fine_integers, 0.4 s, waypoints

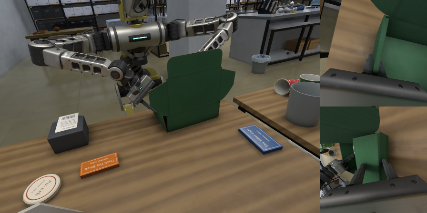R 455 -41 92, 18 62 -77, 17 -79 -59, 50. L 456 201 22, 42 1 -91, 1 -100 -1, 9. Base. Camera 1047 -221 448, -82 26 -51, 35 94 -8
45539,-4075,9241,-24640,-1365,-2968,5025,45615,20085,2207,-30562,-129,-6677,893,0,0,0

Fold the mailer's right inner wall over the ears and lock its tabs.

45332,-2491,8688,-26200,-1593,-4977,4983,45600,20106,1959,-30440,-111,-6750,0,20,-3,0
